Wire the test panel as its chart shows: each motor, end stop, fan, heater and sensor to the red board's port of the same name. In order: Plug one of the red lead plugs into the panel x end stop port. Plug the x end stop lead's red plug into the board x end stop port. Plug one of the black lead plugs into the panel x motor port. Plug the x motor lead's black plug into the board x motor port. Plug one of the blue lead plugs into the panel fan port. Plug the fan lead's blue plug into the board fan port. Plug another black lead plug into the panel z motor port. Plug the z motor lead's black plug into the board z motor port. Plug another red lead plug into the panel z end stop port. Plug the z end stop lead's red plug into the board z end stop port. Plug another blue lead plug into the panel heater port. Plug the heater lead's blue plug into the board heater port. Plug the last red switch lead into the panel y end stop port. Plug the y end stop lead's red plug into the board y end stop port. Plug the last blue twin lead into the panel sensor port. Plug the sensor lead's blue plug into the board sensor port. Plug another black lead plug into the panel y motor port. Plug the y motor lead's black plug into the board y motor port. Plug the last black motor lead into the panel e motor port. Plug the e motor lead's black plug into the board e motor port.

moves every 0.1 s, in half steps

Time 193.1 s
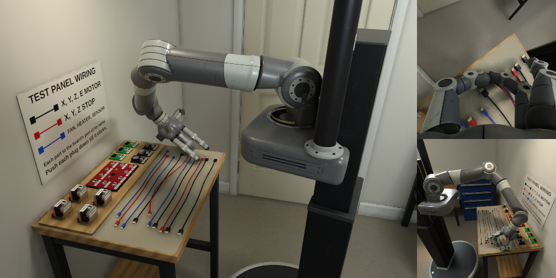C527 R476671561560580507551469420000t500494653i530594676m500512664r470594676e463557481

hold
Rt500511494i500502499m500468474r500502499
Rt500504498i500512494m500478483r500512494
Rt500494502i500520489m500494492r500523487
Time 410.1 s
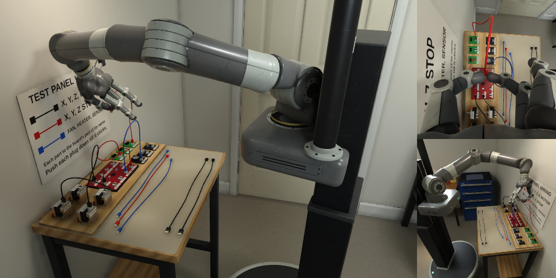C527 R408612528521587546595493470002t500485659i530595676m500511660r470595676e473540440

R463590506505502503500
R487602500
R500608496
R503606495
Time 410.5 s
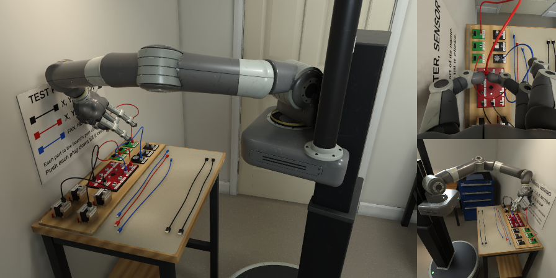C527 R403633529521585547595494468002t500485659i530595676m500511660r470595676e469554442

R513604489
R525596482
R534576477
R535554475
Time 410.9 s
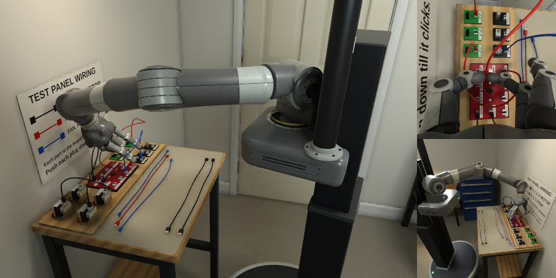C527 R406652526521586548595495469002t500485659i530595676m500511660r470595676e469564437

R527534482t500512493i500499500m500482489r500499501
R517520489t500508495i500498501m500488493r500498501
R509508496t500507496m500490495
Rr500499500
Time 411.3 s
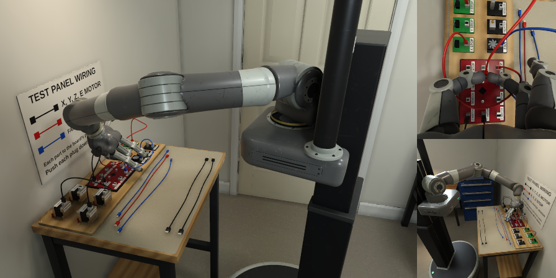C527 R412659522520586548595495469002t500485659i530594677m500511661r470594676e471565432

R500500500
Rr500501500
hold
R499504502506498496500
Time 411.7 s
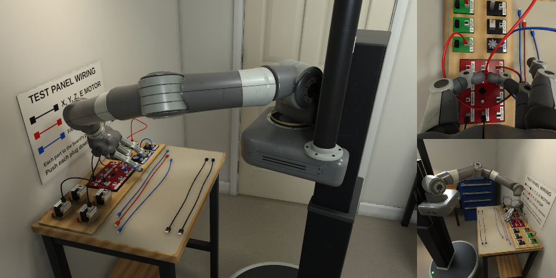C527 R412659522520586547595495469002t500485659i530594677m500511661r470594676e471565433

R497510505515496492500
R496514507522496489500i500501499m500489494
R495514509523496487500
R498516508516498490500
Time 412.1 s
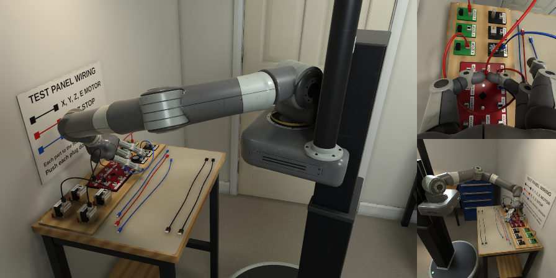C527 R411661524525577559595491471002t500485659i530594676m500511661r470595676e471575432

R499516506508498497500t500509495m500487493
R500512509t500508496m500489494
R504506513t500507496m500490494
R504502513t500508495m500488493
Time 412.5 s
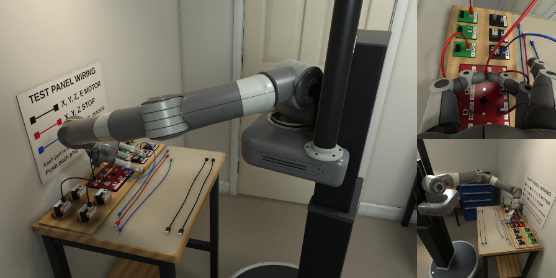C527 R411664526526574562595491471002t500485659i530594676m500511661r470595676e471578432

Rt500507495m500490494
R499500502
Rt500507496
hold
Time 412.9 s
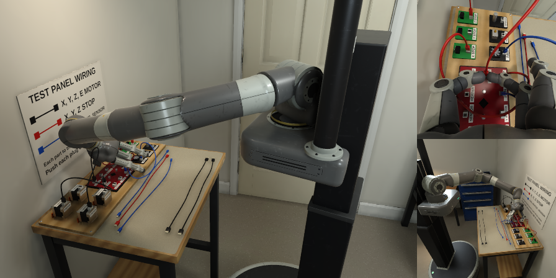C527 R411664527526574562595491471002t500485659i530594676m500511661r470595676e471578432

hold
R501504503
R500506504
R501506503m500489494
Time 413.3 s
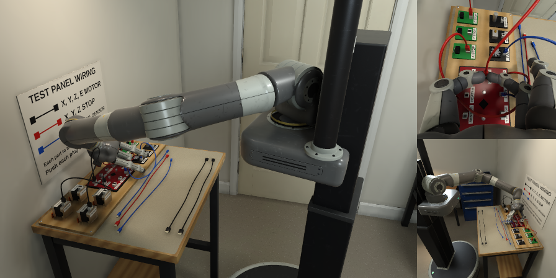C527 R412664527526574562595491471002t500485659i530594676m500511661r470595676e471579433

R500506500497500501500t500509495m500487493
R499504497487500507500t500510494m500485491
R500502496476500512500t500511493m500483490
R500500496470500514500t500512492m500481488
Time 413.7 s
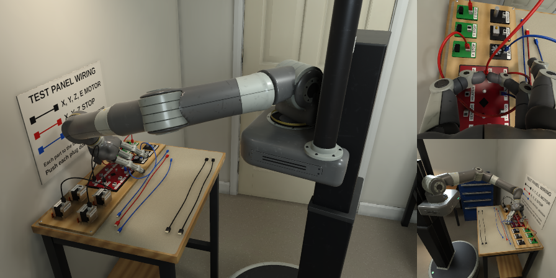C527 R411664527522581555596493472002t500485659i530594676m500511661r470595676e470574434

R500500496469500516500t500513491m500480487
R501500494469502516500
R501500494473502513500
R502502496483500507500
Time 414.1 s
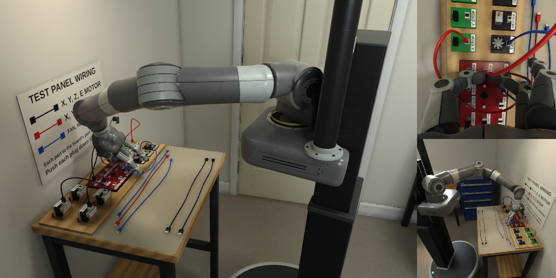C527 R411664525513592536596497472002t500486659i530595676m500511661r470595676e469561439

R501502498
hold
hold
hold
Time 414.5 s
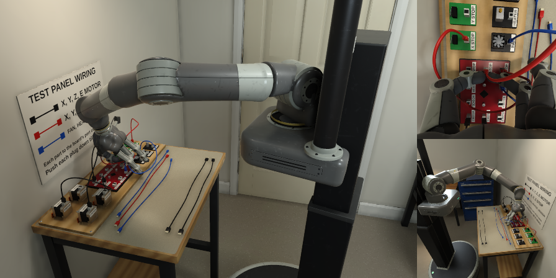C527 R411664525512593534596497473002t500486659i530595676m500511661r470594676e468559440

Rt500518488i500501500m500473481r500501499
R500502500t500519487m500471479
R500504500m500471478
R500508500i500499500m500470478
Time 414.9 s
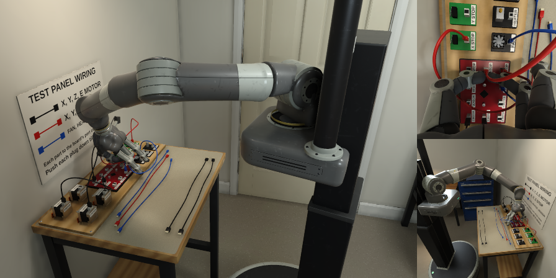C527 R411664525512593534596497473002t500486659i530596676m500511661r470595676e468559440

R500510500r500499501
R500512500
R503514499
R503516499
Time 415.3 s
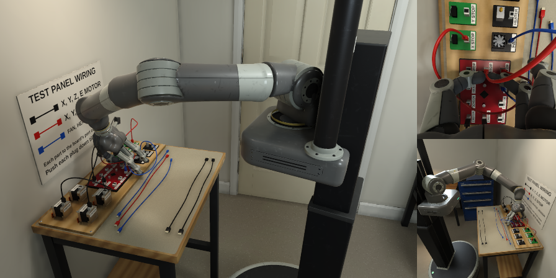C527 R411665525512593534596498473002t500486659i530594676m500511661r470595676e468560440

R503518499
R504520502
hold
hold
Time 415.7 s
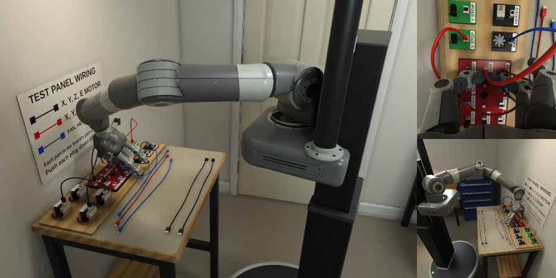C527 R411666525512593534596498473002t500486659i530594676m500511661r470595676e468560440

R503506499e500510496
R502498501
R502498501
hold
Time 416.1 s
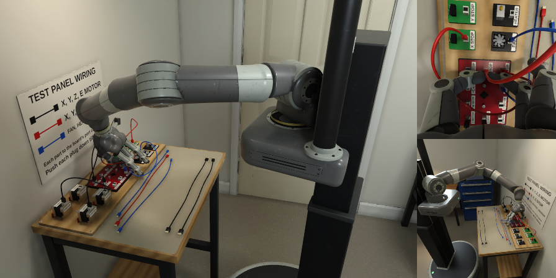C527 R411666525512593533596497473002t500486659i530594676m500511661r470595677e468561440

Rt500517488i500498501m500474481r500498500
Rt500515490m500478485r500498501
Rt500513492i500497501m500481488r500498501
Rt500509494i500507497m500486491r500507497
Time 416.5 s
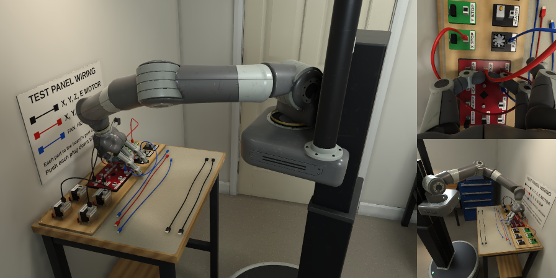C527 R411666525512593534596497473002t500486659i530592677m500511661r470593677e468561440

R500502500t500502497i500517491m500497496r500515492
Rt500497499i500523487m500504499r500527483
R501500498t500496499i500518489m500506499r500521486
R500496496t500496499i500514490m500506500r500515489
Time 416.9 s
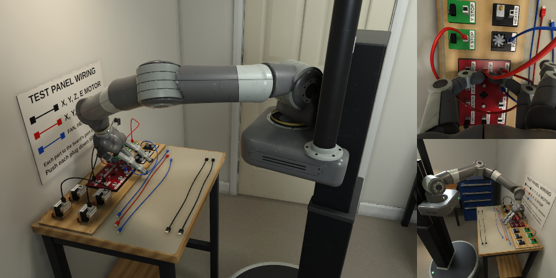C527 R411666525512593534596497473006t500484658i530614665m500513660r470616664e468561440

R496490494t500498500i500511492m500505500r500508494
R493476492r500505496
R489458495r500503498
R485436503
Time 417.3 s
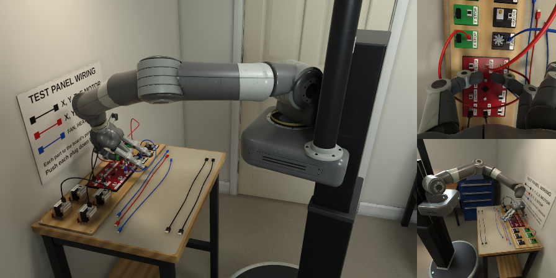C527 R409659524512593534596497473013t500482658i530624657m500518660r470625657e469558439

R481416515m500499500
R484406519m500498500
R489404512
R495400506
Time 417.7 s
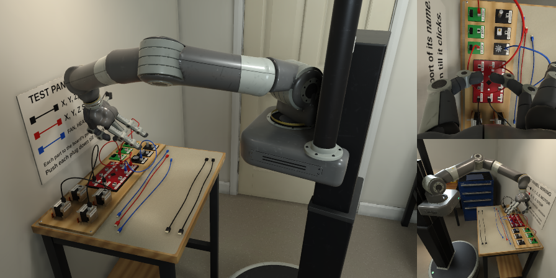C527 R406638527512593534596498473011t500482658i530625657m500516660r470625657e470548442

R496400503
R497400501
R500402500
R517408502501498498500
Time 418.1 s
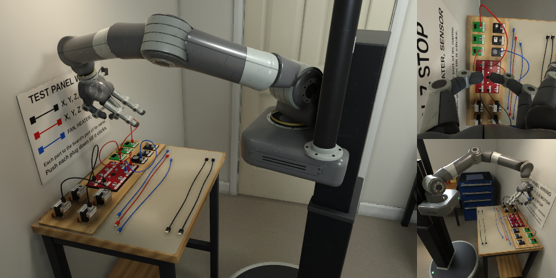C527 R406616527512593534596498473011t500482658i530625657m500516660r470625657e474536443

R540424500501496498500
R569454497504494497500
R590484495505494496500
R599500495506492496500
